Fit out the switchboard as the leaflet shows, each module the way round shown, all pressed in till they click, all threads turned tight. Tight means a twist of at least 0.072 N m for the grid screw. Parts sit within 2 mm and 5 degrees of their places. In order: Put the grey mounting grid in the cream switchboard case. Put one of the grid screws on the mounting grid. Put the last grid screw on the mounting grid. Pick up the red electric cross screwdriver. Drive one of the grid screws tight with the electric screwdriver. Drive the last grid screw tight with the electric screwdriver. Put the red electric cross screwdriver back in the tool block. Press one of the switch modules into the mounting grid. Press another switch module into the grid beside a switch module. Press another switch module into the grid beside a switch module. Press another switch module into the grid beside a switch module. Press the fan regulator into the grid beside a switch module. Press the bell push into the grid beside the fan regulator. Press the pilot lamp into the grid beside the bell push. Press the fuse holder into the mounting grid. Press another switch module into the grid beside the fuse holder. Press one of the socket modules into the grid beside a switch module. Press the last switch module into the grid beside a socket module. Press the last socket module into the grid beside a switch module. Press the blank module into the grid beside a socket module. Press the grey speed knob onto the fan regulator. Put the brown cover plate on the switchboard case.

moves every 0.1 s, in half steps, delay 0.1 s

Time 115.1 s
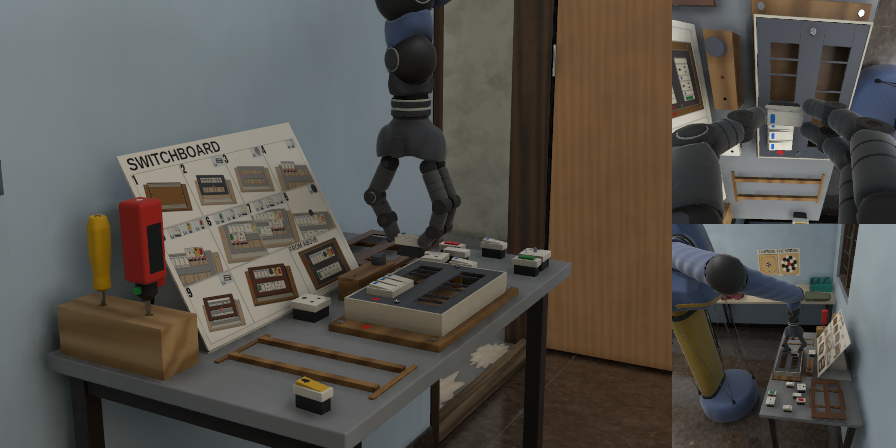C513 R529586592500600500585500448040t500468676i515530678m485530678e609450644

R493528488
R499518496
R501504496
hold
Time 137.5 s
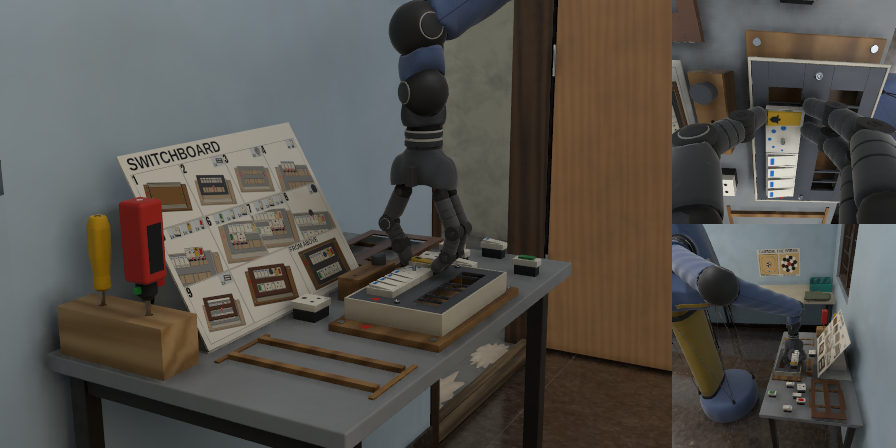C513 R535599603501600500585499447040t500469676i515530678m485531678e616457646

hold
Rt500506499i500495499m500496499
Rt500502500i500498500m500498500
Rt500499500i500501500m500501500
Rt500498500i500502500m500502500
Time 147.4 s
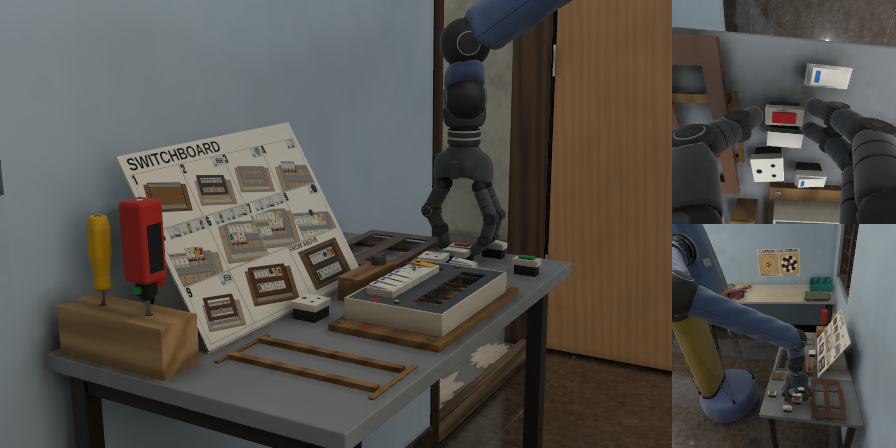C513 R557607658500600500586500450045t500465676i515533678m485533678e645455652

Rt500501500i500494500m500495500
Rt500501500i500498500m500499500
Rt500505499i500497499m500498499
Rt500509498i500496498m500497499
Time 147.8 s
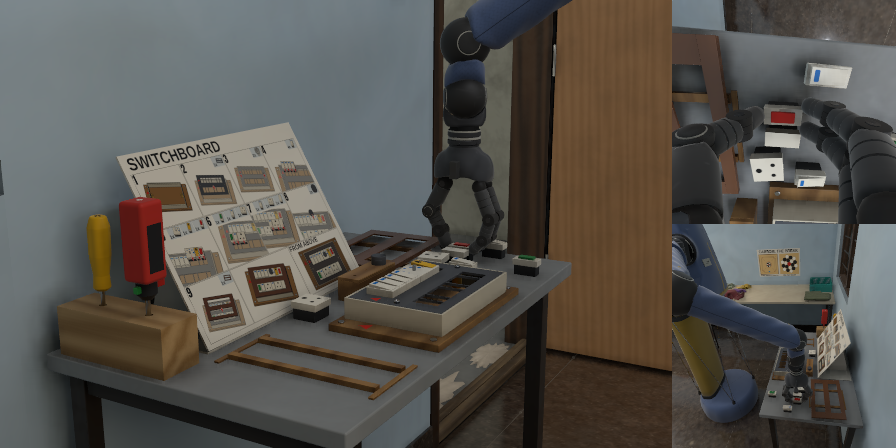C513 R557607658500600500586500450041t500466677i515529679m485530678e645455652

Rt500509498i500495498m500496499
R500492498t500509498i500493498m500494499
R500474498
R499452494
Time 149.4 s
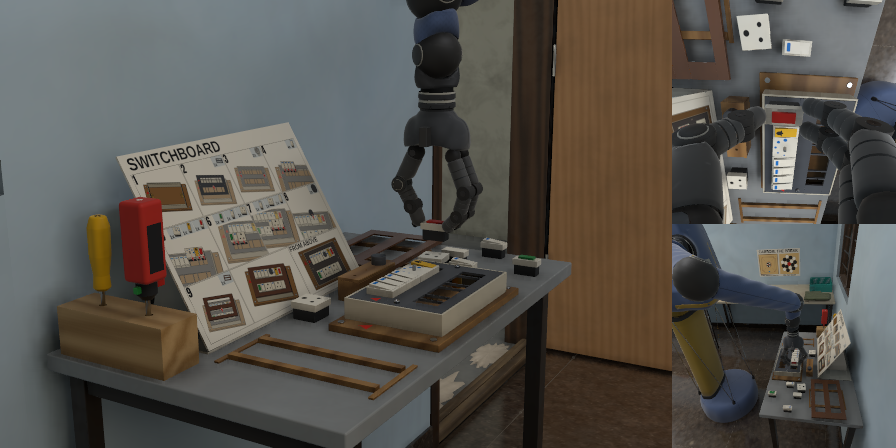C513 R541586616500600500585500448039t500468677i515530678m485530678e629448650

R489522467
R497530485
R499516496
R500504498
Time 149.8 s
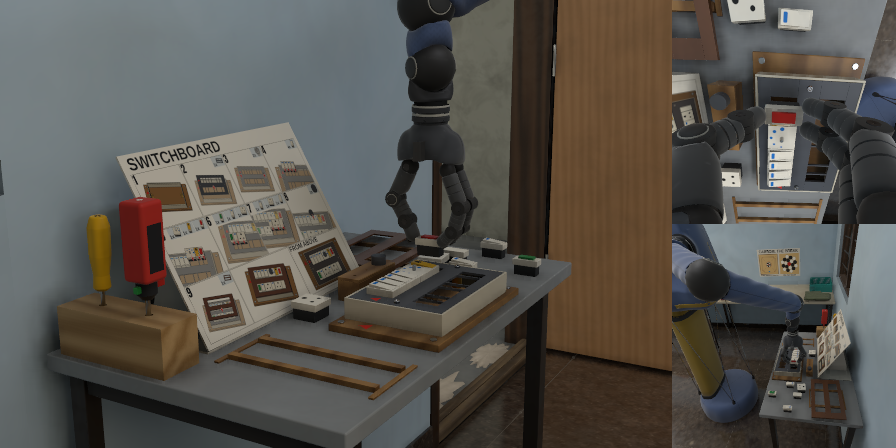C513 R538590608501600500585500448039t500468677i515530678m485530678e622451648

hold
R501496496
hold
hold
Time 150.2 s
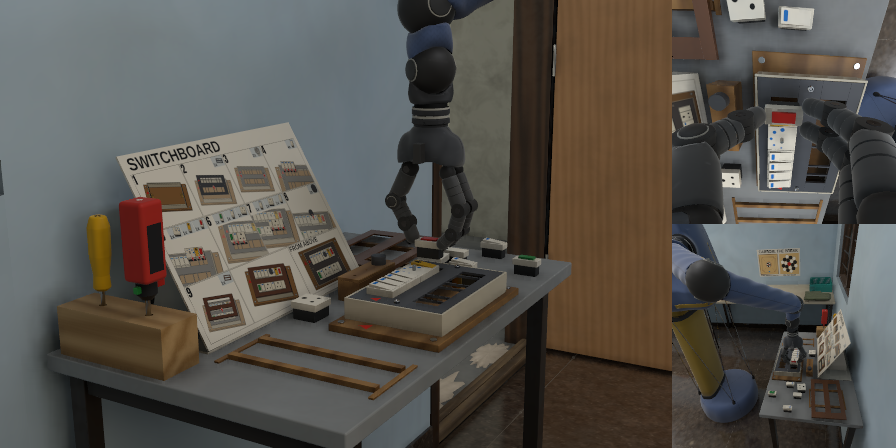C513 R538591608500600500585500448039t500468677i515530678m485530678e622451648

R501508496
R501518496
R503522497
R501522496
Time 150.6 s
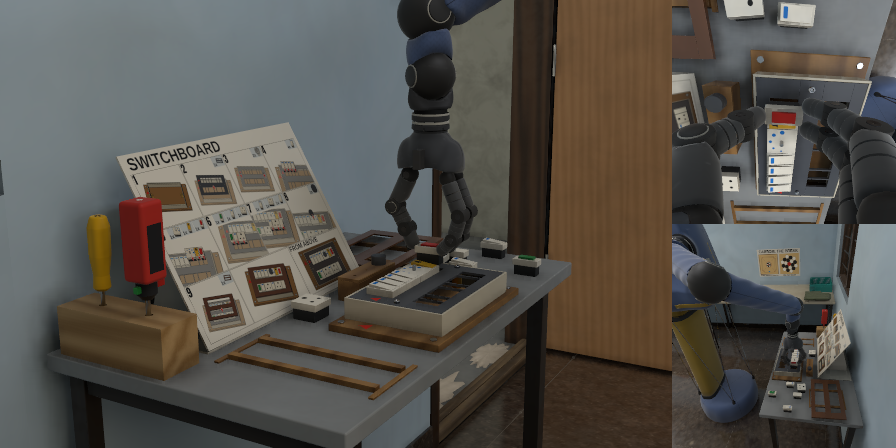C513 R538594607500600500585500448039t500468677i515530678m485530678e622453648

R500522498
R500518498
R500510498
hold
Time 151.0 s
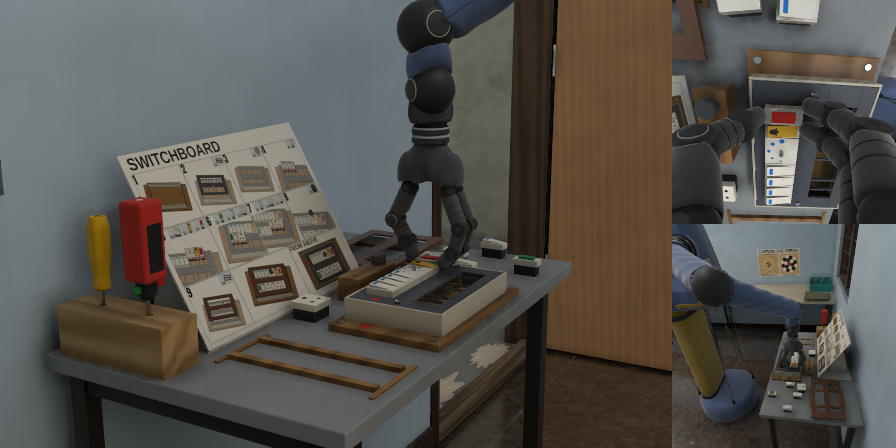C513 R538599607500600500585499448039t500468677i515529678m485530678e621456647

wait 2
Rt500504499i500497499m500497499
Rt500501500i500499500m500499500
Rt500498500i500502500m500502500
Rt500497500i500503500m500503500
Rt500496500i500504500m500504500
Rt500495500i500506500m500506500
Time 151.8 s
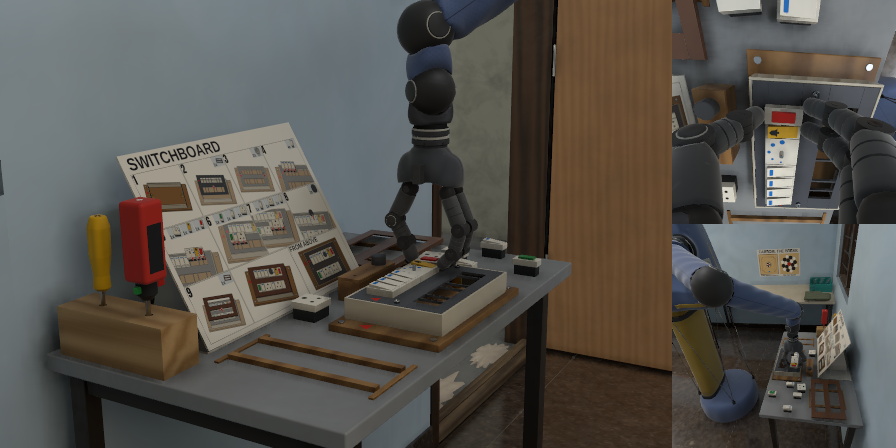C513 R538599607500600500585500448043t500466677i515531678m485532678e621456647

Rt500497500
Rm500503500
hold
hold
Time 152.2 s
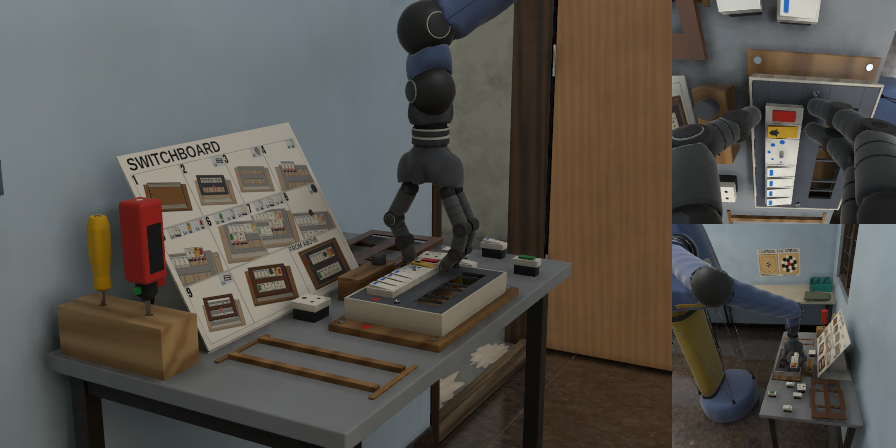C513 R538599608500600500585500448052t500462677i515536678m485537678e621456647

R503490497
R503476497
R510470492499500498500
R523478483497500493500e503486503
R530490478496500491500
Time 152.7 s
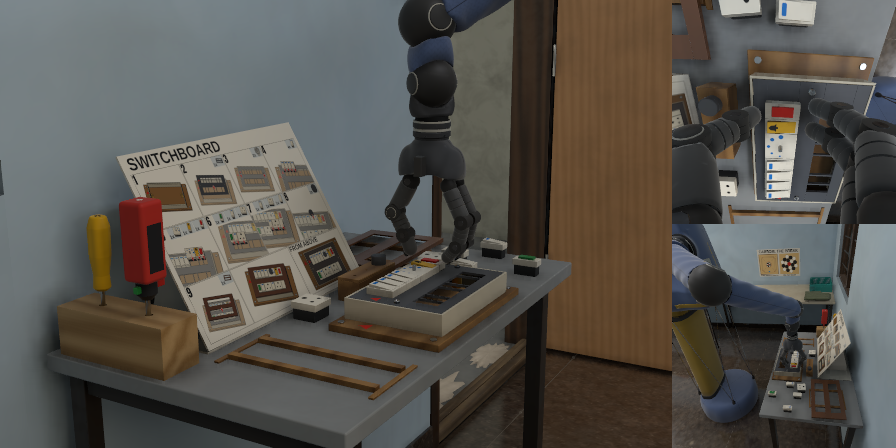C513 R539595607501600499585499448053t500462677i515537678m485537678e622454648

R530496476494500490500
R525502481496500493500
R515510489497500495500
R505514495
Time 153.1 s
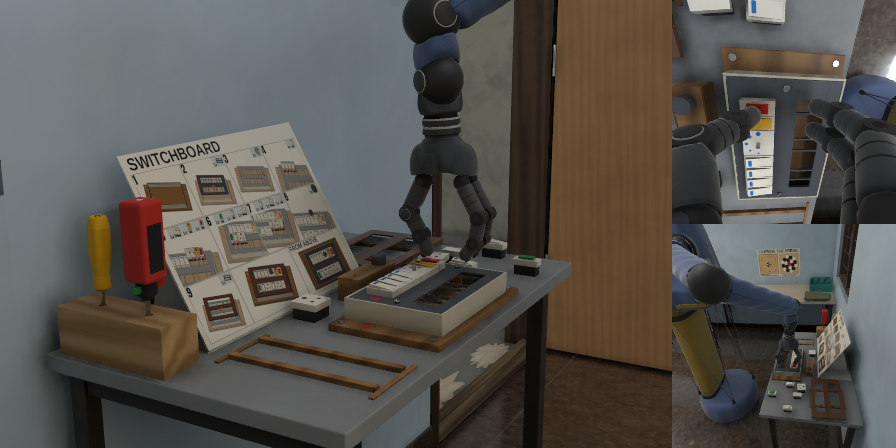C513 R545595603506600496585493448053t500462677i515537678m485537678e622454648

R502516499
R505518497
Rt500498501
R505514497
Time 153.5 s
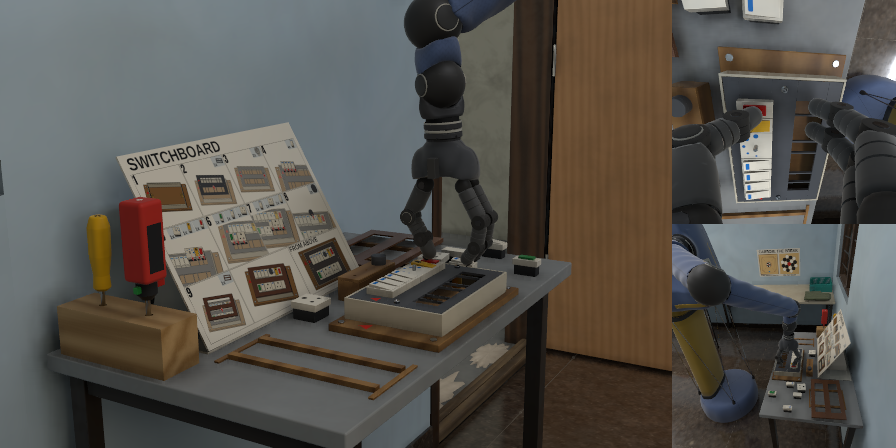C513 R545596603506600497585493448051t500463676i515537678m485537678e622455648

R505514497t500497502
hold
R505502497t500496502
R505480497t500495502
R510464502
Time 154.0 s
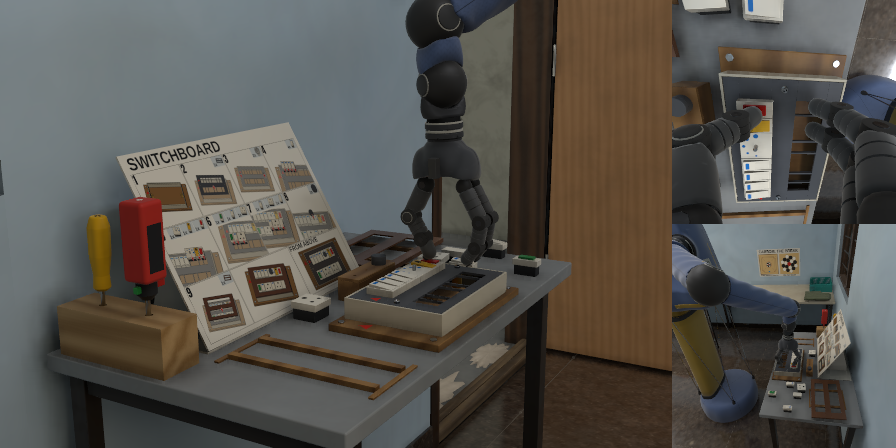C513 R545596603506600497585494448052t500463676i515537678m485537678e623455648

R516454510t500499500e523474507
R532466522500500500500t500502499e541480510
R551490537501500502500e559492512
R566510551503500503500e577502514
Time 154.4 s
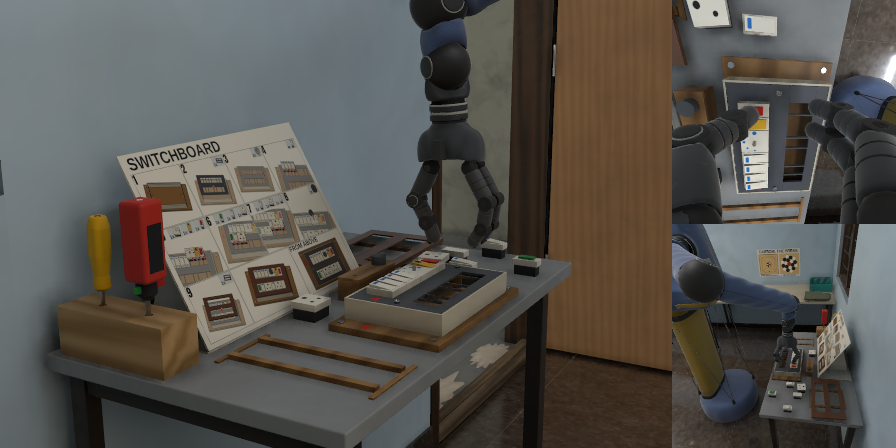C513 R549589606507600496585492448055t500460677i515537678m485537678e628450650

R572516558503500505500e591506513
R575514563503500505500e600502511
R577516564503500505500e599502507
R576516559503500505500e590500503
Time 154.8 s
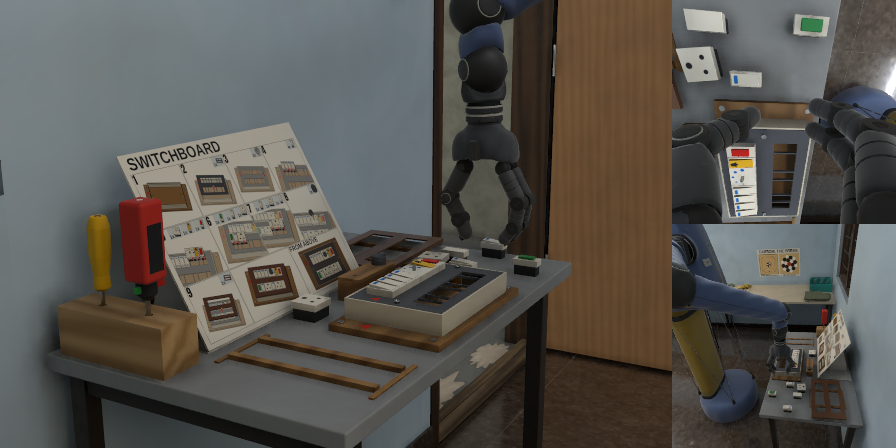C513 R564592618504600498585496448053t500461677i515537678m485537678e648450653

R575514557503500503500
R563512548503500503500
R546508533
R526504519501502502500
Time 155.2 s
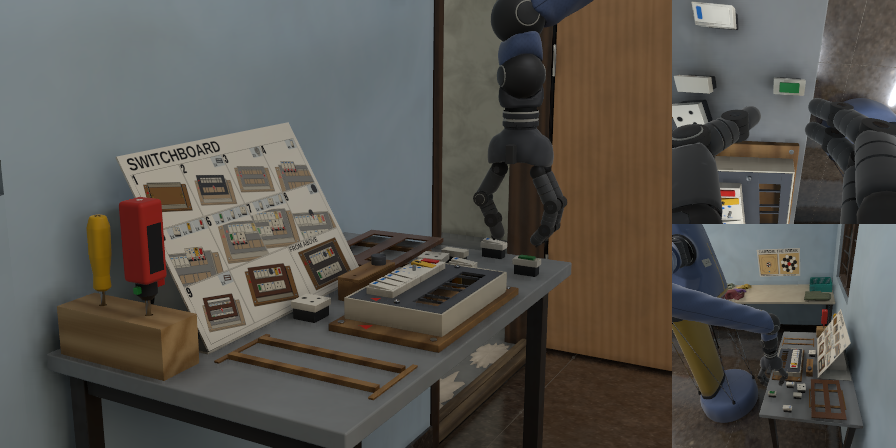C513 R579596631501600499586499448053t500461677i515537678m485537678e666450653

R511500507
hold
hold
R500522500
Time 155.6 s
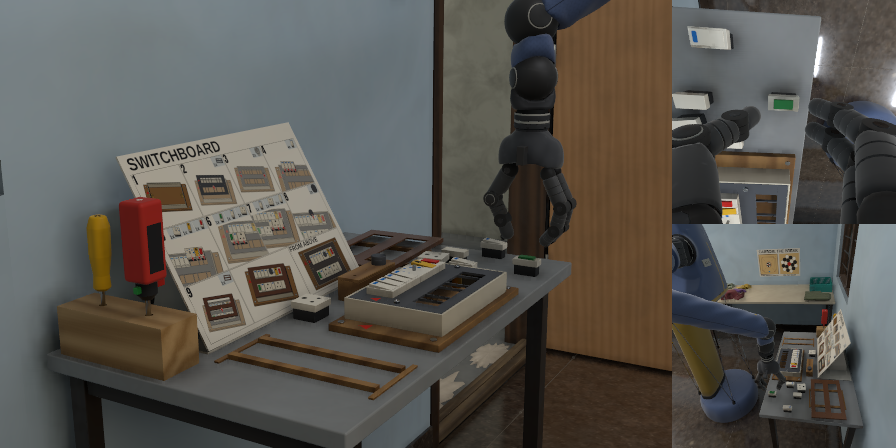C513 R583597634500600500585500448053t500461677i515537678m485537678e671450653

R502544500
R502544500
R500532498
R500516498
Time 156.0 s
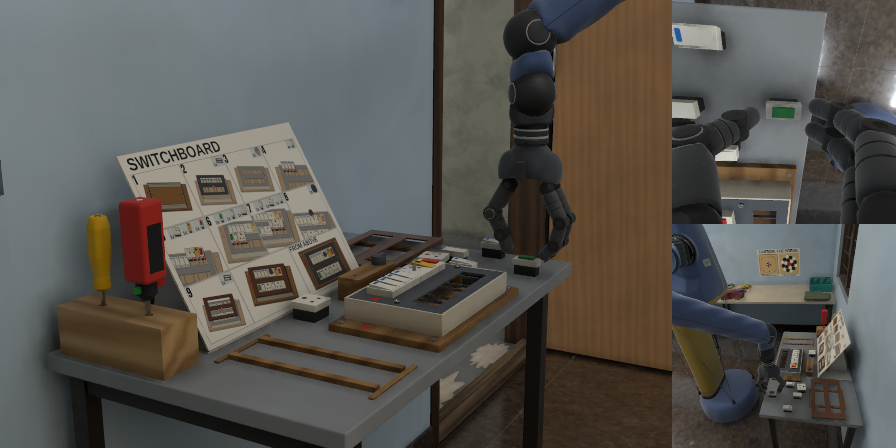C513 R583604634500600500585500448053t500461677i515537678m485537678e668453653

hold
hold
Rt500504500i500495500m500495500
Rt500505500
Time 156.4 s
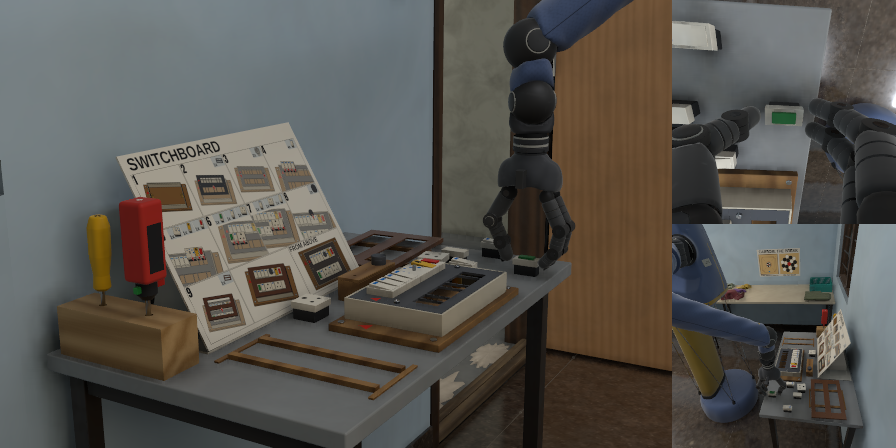C513 R583607634500600500585500447053t500461677i515537678m485537678e667454653

Rt500505500i500495500m500495500
Rt500505500i500495500m500495500
Rt500505500i500495500m500495500
Rt500501500i500495500m500494500
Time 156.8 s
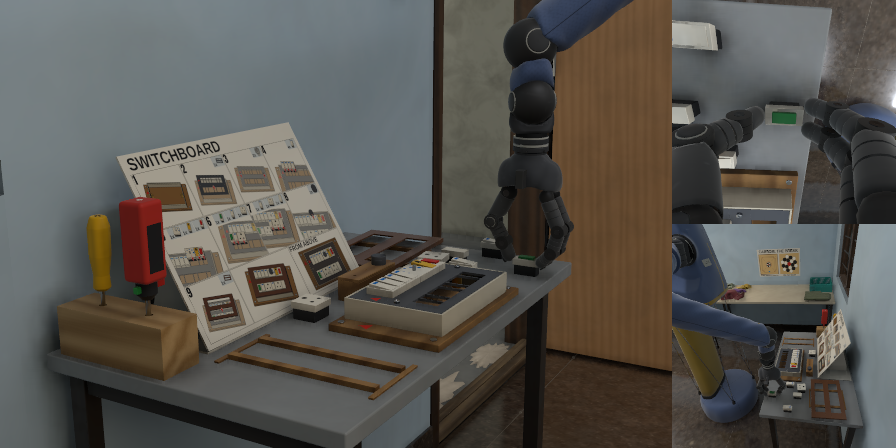C513 R583607634500600500585500447043t500467677i515532678m485532678e667454653

Rt500502499i500498499m500498499
Rt500505499i500497499m500497499
Rt500509497i500496498m500495498
Rt500509498i500495499
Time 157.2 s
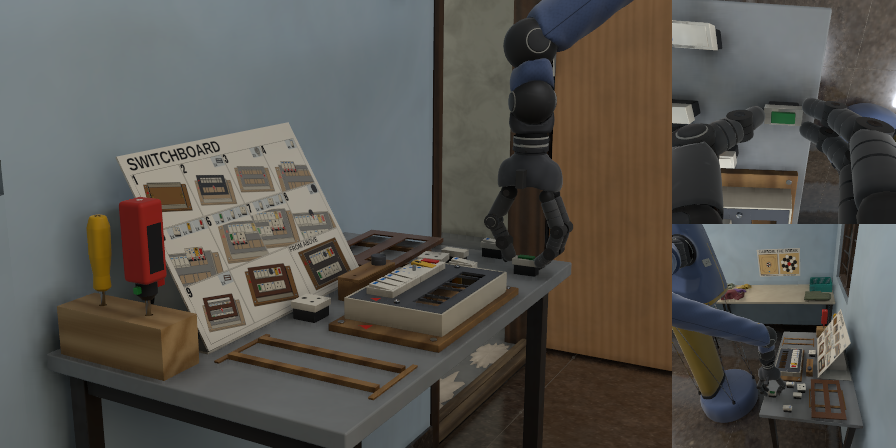C513 R583607634500600500585500447041t500467677i515530678m485530678e667454653

R501494496t500509498i500494499m500494499
R499476496
R496454491m500494498e504478501
R487444478m500493498e498478501
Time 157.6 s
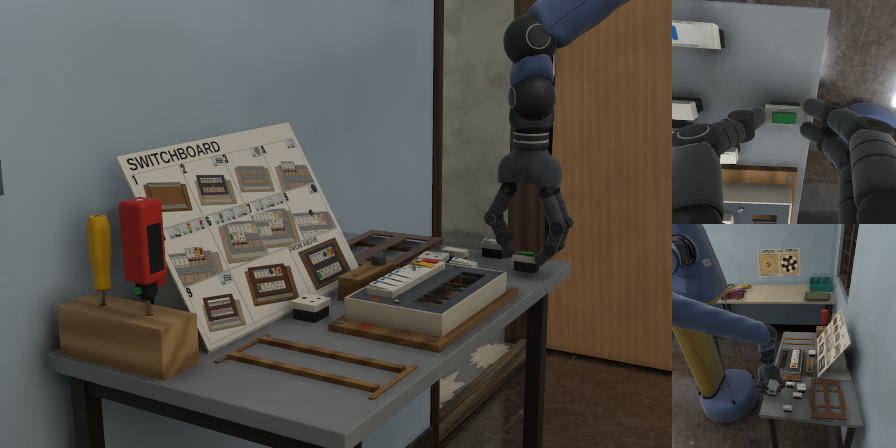C513 R582604634500600500585500447039t500468676i515530678m485530678e668454653

R474446463
R461462441
R448478424
R441490418e416508499
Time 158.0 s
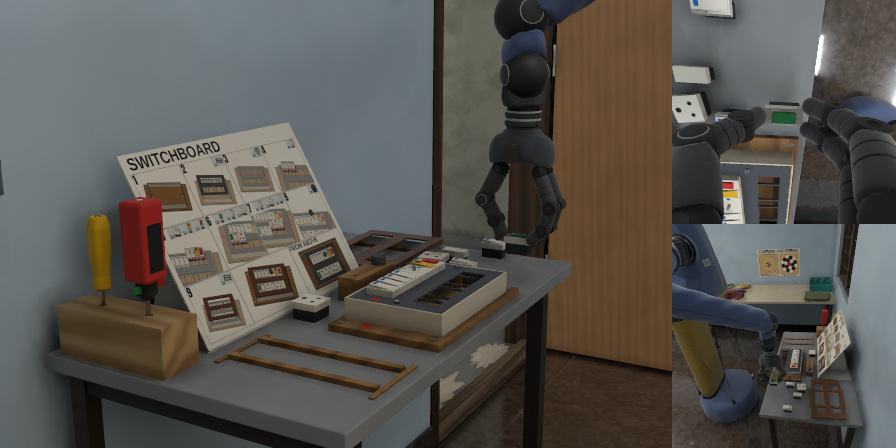C513 R576594624499600500585501447039t500468677i515530678m485530678e665450653

R442492416e414504498
R442492416
R444492415
R442492414
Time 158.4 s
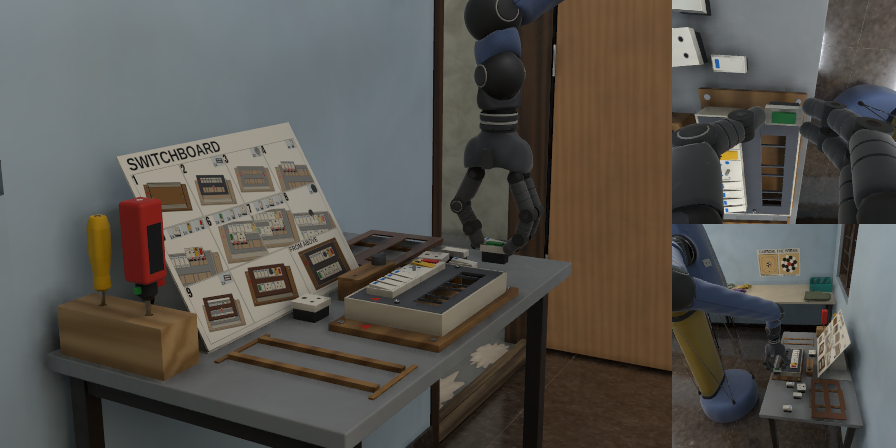C513 R565594609500600500585500447039t500468677i515530678m485530678e646452652

R442494414e406512482
R440492414e404506479
R442492414
R444494417
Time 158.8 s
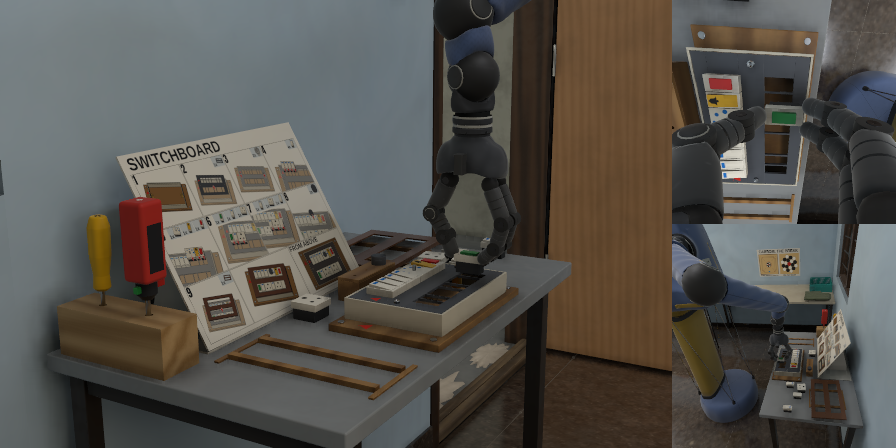C513 R550592588500600500585500447039t500468677i515530678m485530678e625453649

R443492419
R445492419e413508467
R450494424
R462494444
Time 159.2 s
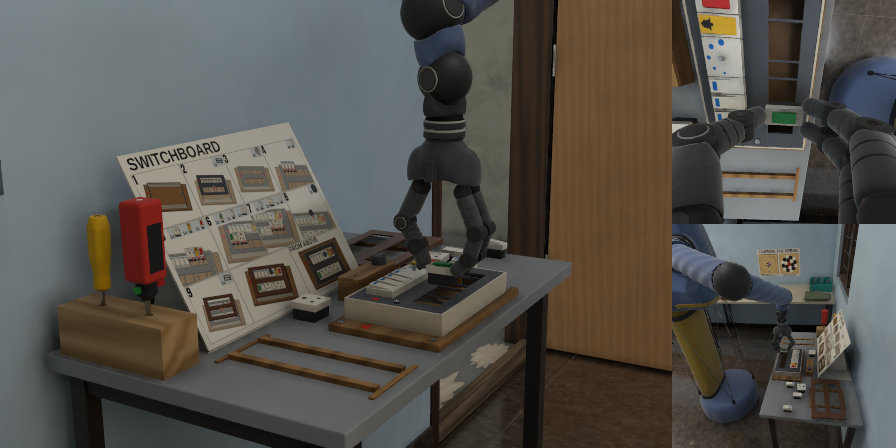C513 R538591571500600500585500447039t500468677i515530678m485530678e605456642

R474494461
R489496479
hold
hold
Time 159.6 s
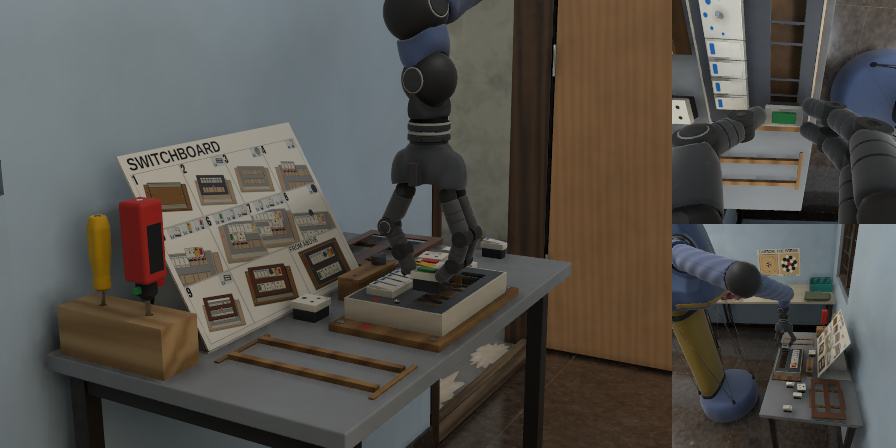C513 R533591564500600500585500447039t500468677i515530678m485530678e596457637

hold
R500506500500500498500
R500518502502500499500
R502524500502500499500
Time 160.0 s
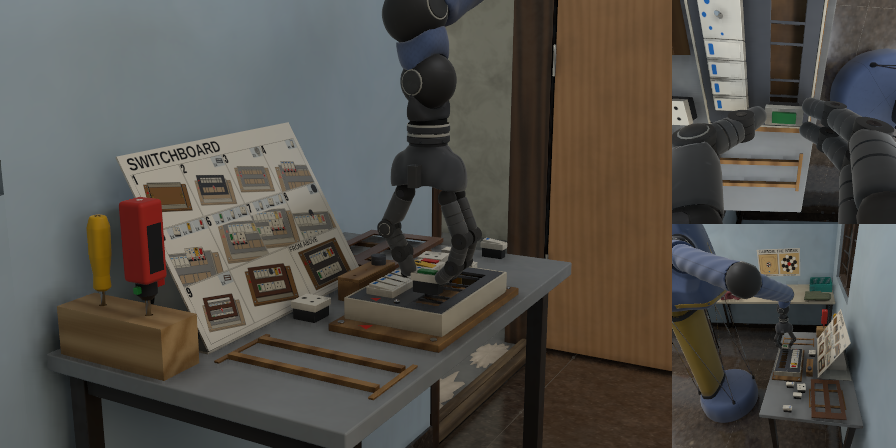C513 R533592564501600500585500448039t500468677i515530678m485530678e595458637

R502524500
R500522498
R501518496
R500510498
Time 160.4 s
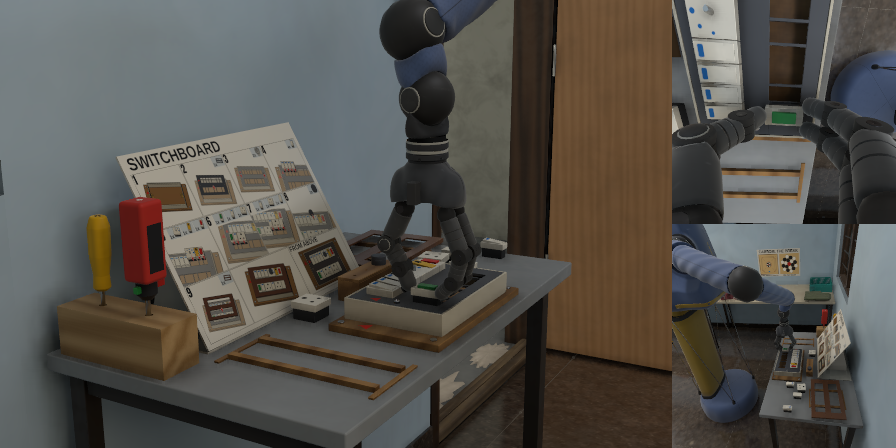C513 R533598565501600501585500447039t500468677i515530678m485530678e594461636

hold
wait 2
Rt500504499i500497499m500497499
Rt500501500i500499500m500499500
Rt500498500i500502500m500502500
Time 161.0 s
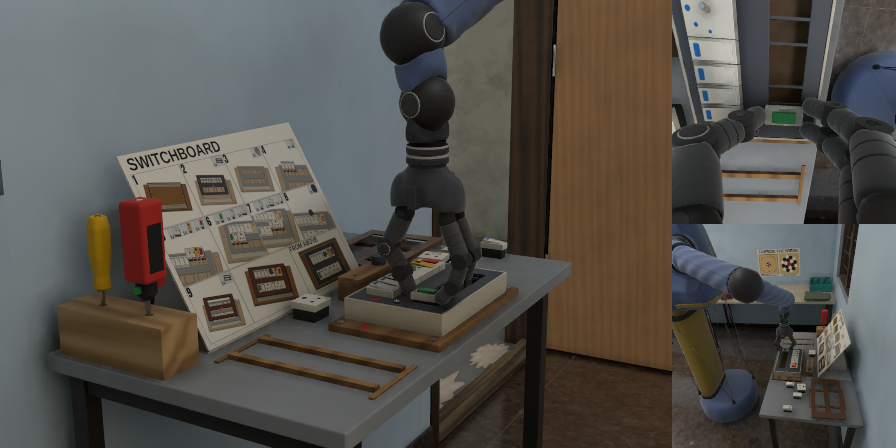C513 R533599565501600501585500448040t500468677i515530678m485530678e594462636

Rt500497500i500503500m500503500
Rt500496500i500504500m500504500
Rt500495500i500506500m500506500
Rm500504500
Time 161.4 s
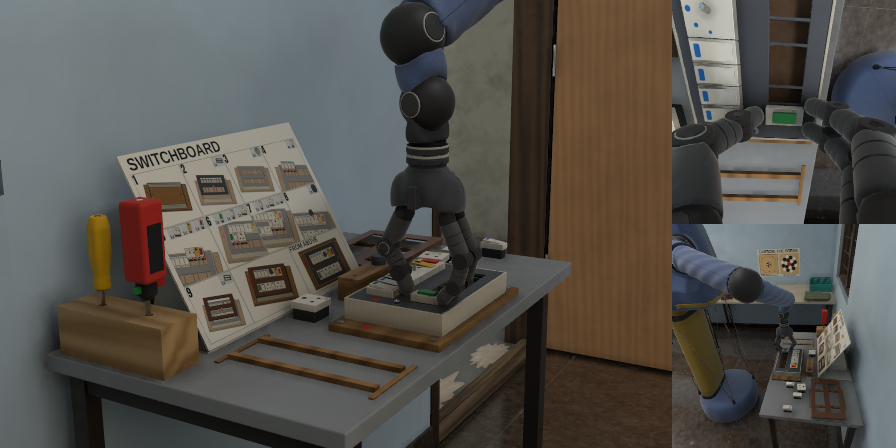C513 R533599565501600501585500447047t500464677i515533678m485534678e594462636

hold
hold
hold
R501488496
R503474497
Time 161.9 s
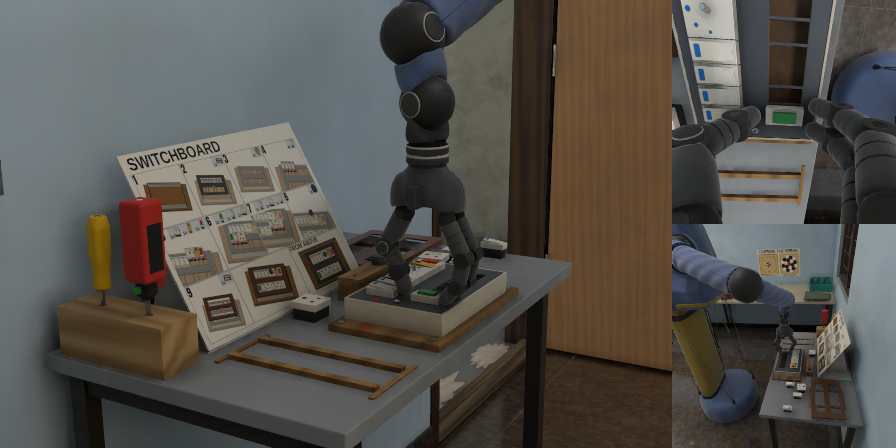C513 R533599565501600501585500447053t500461677i515537679m485537678e594462636

R510470492496500499500e511484507
R522478485495500497500e513490507
R529490480494500492500e507498504
R532496477494500490500
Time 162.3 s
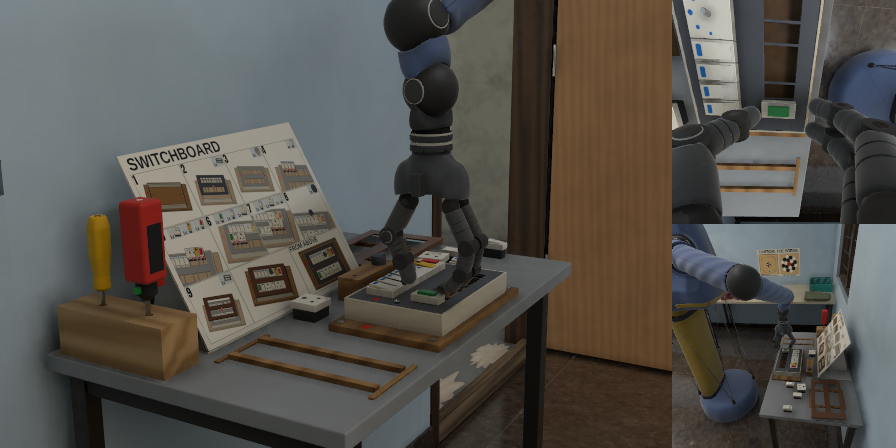C513 R535594563502600499585498448053t500461677i515537679m485537678e596459637

R527502480496500493500
R515510487497500495500
R505514495
R503516497
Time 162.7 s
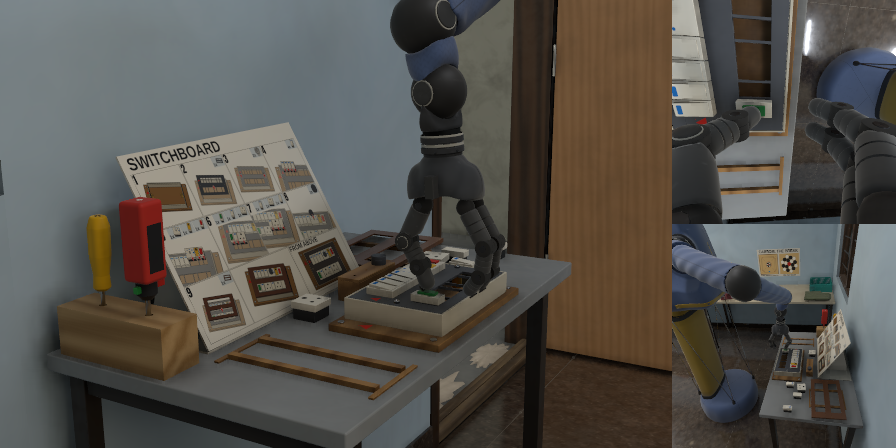C513 R541595560507600496585492448053t500461677i515537679m485537678e596461637

R505518497
R505516497
hold
hold
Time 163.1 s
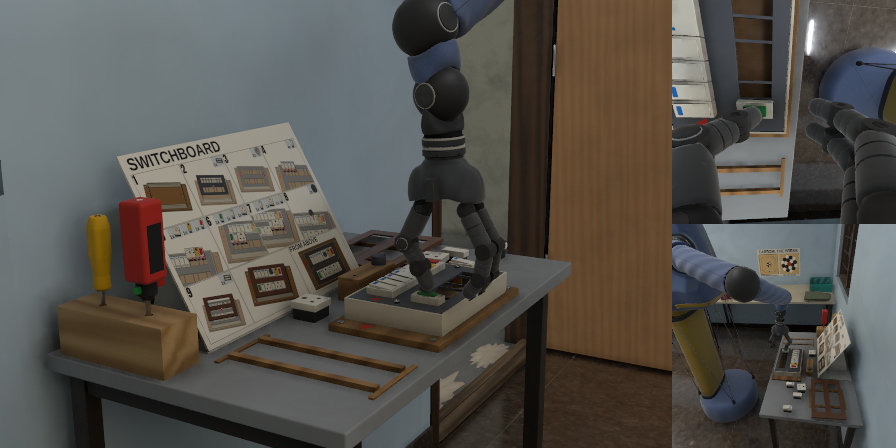C513 R540596560505600497585494447052t500463675i515537679m485537678e596461637

R505492497t500497502
R504470499
R504456511t500499501
R506456526t500501500
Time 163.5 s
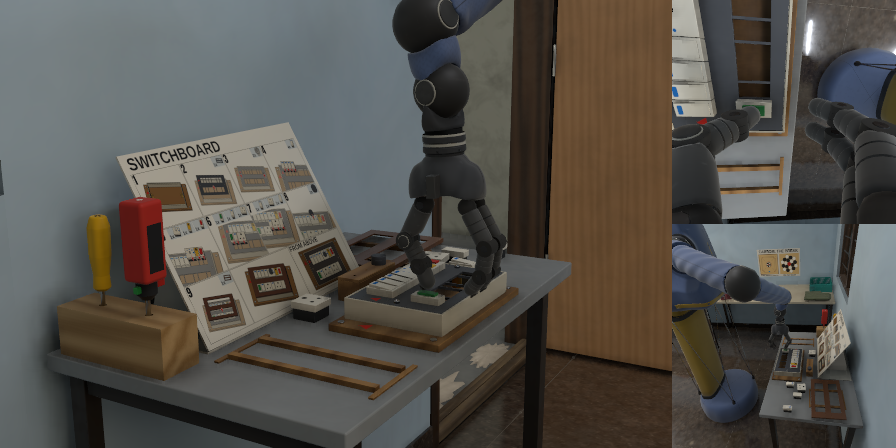C513 R541594560506600496585493448054t500460677i515537679m485537678e597460637

R511476550500500500500e542472522
R515498574502500500500
R518508587501500502500
R521510595503500503500
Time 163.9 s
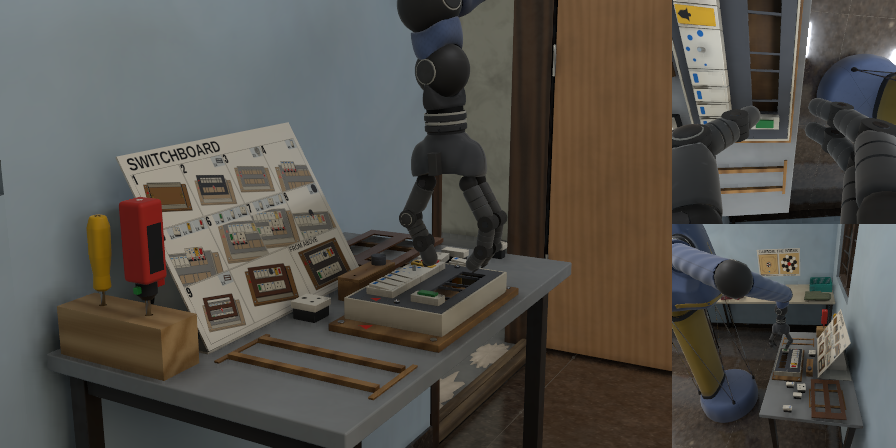C513 R543589571507600496585492448054t500461677i515537679m485537678e605454642

R522510598503500503500
R521510595503498503500e571492523
R521510595503498505500e564492517
R520510597e564496515
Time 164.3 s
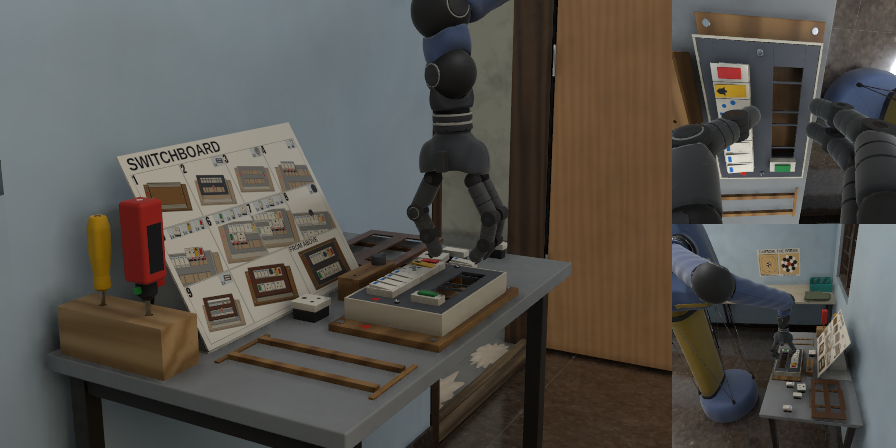C513 R547592592505600497585495448054t500461677i515537679m485537678e621453648

R520510597503500503500e562496515
R521512595503500505500e557496511
R520510591
R518506587503502503500
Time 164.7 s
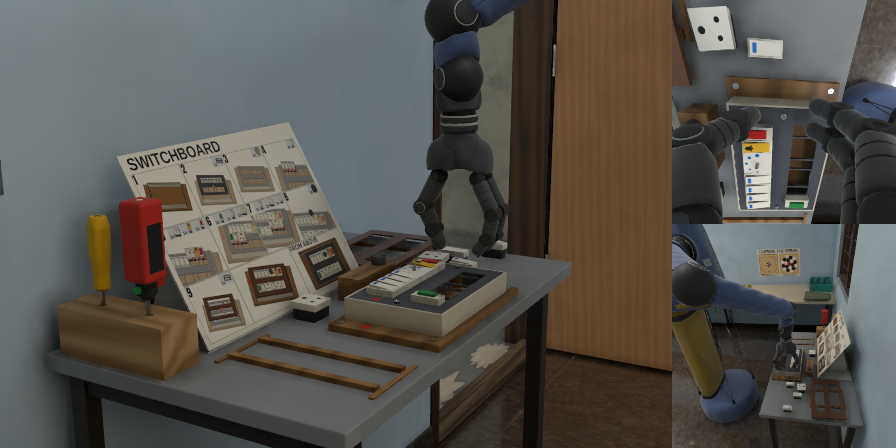C513 R551595614502600498586497449054t500461677i515537679m485537678e634452651

R515506565503500503500
R510504544503500503500
R504500519
R501498504
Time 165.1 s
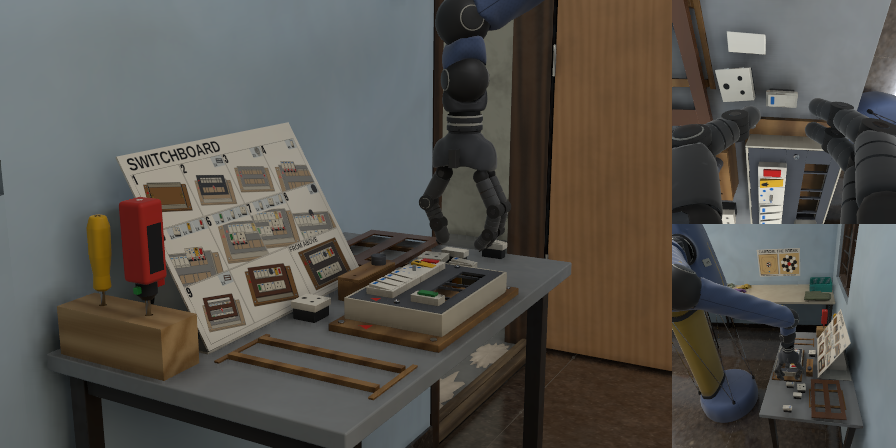C513 R554597629500600499586499448054t500461677i515537679m485537678e642452652

hold
hold
R507514496
R512532493
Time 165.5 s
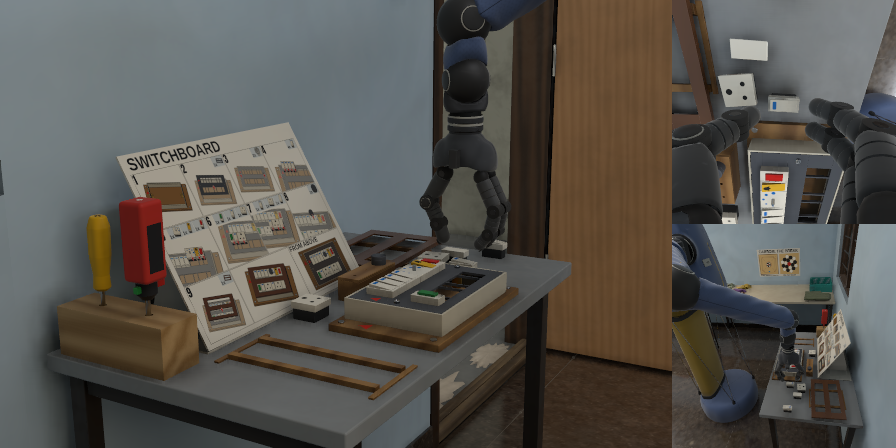C513 R554597630500600500585500448054t500461677i515537679m485537678e643452652

R510536494
R505530495
R508516494
R513502491
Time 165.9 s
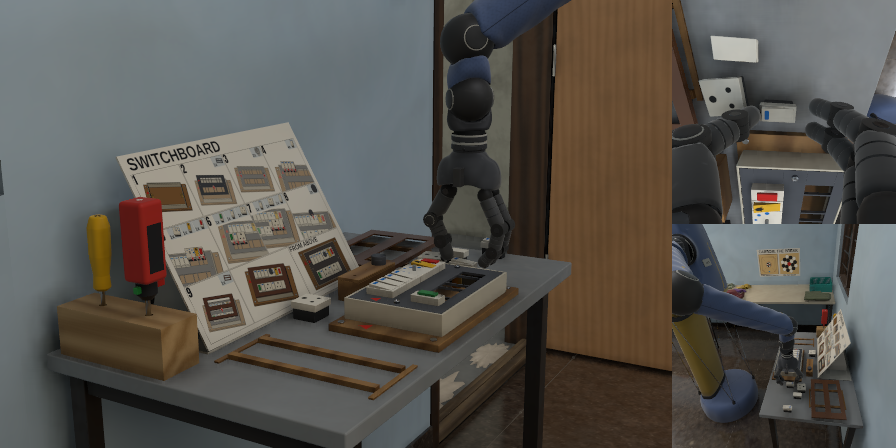C513 R556605629500600500585500448054t500461677i515537679m485537678e642456652

R515496489
R513496489
R508498494
R502496499e496498499
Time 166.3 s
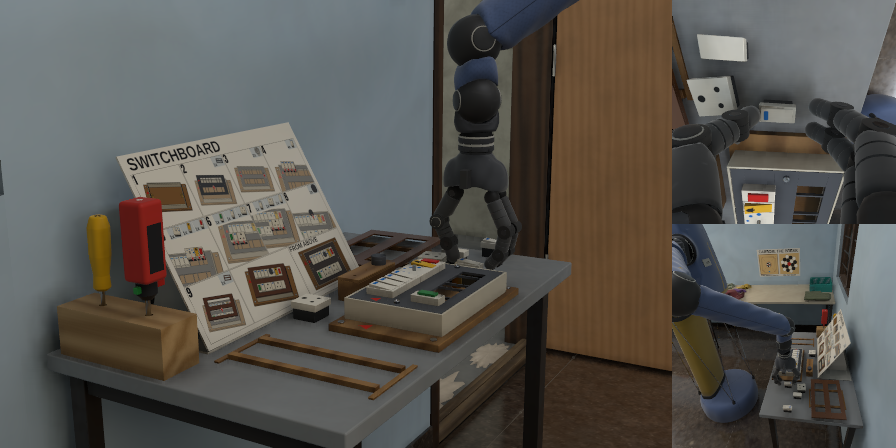C513 R559605628500600500585500448054t500461677i515537679m485537678e644456652

R493490503e490492500
R487484503
R491488502
hold
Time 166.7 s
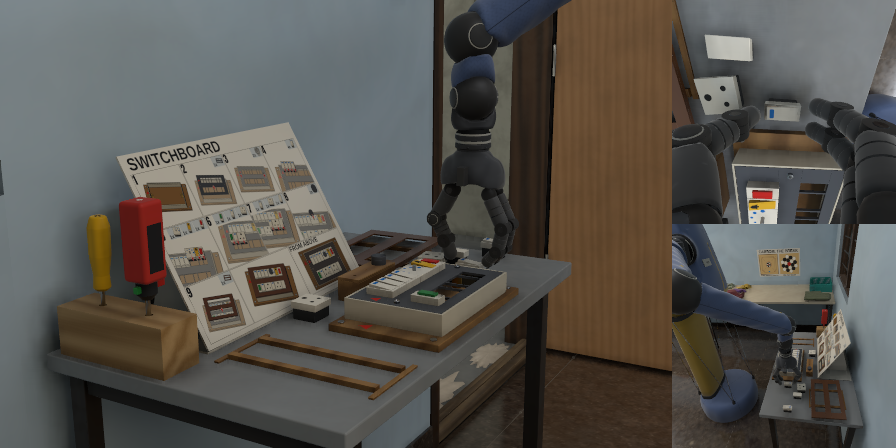C513 R557604628500600500585500448054t500461677i515537679m485537678e642455652

hold
hold
R502510499
R500522498500502500500
R501516496
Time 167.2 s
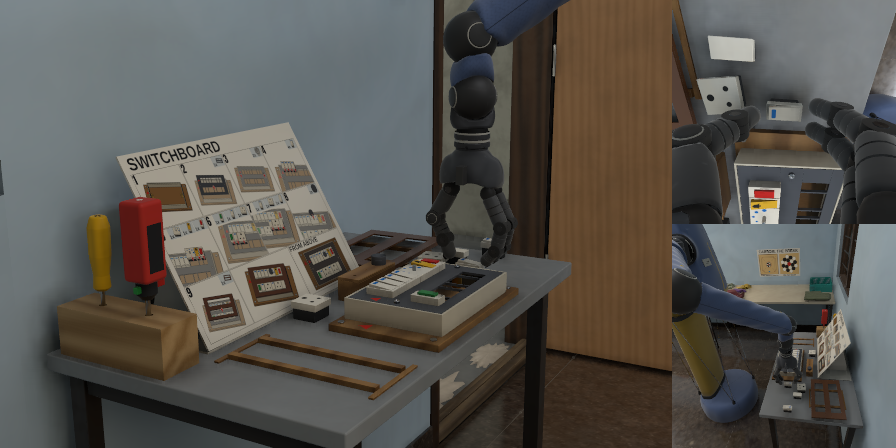C513 R557605629500600500585500448054t500461677i515537679m485537678e642455652

hold
hold
Rt500505500i500495500m500496500
Rt500506500i500494500m500495500
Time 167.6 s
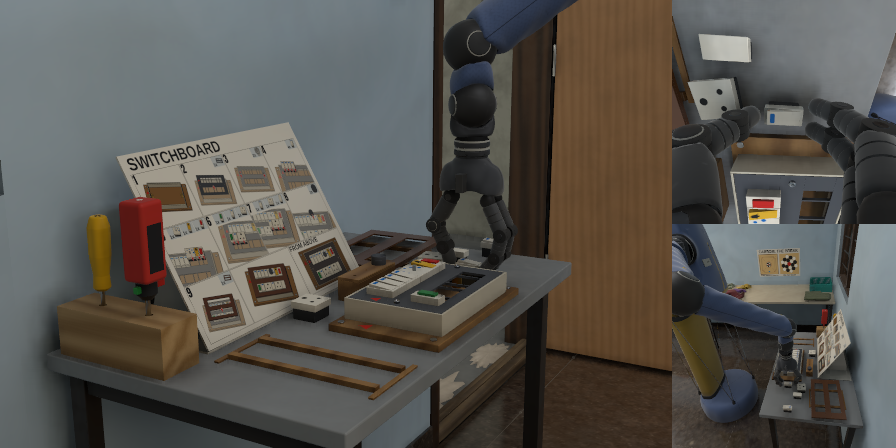C513 R557607629500600500585500447054t500461677i515537679m485537678e641456651

Rt500506500m500495500
Rt500506500i500494500m500495500
Rt500506500i500494500m500495500
Rt500501500i500499500m500499500
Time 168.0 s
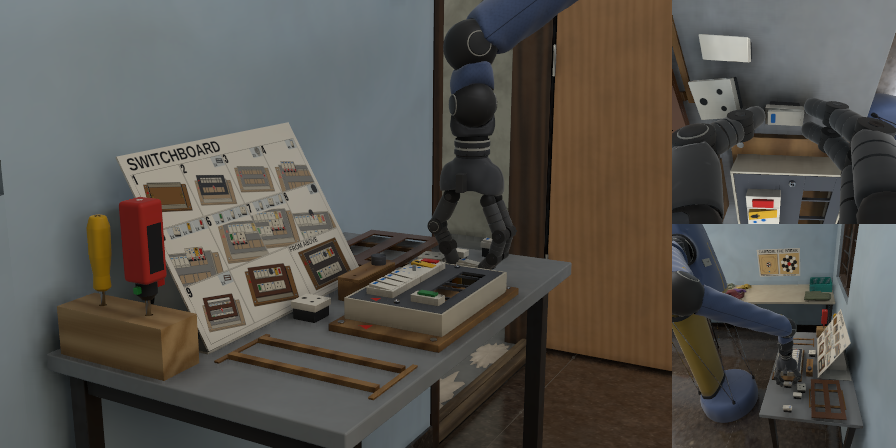C513 R557607629500600500585500447043t500467677i515532679m485532678e641456651

Rt500504498i500497498m500498499
Rt500507497i500495498m500496498
R500494498t500510497i500493498m500494498
R500474498
R499452496t500508498m500494499
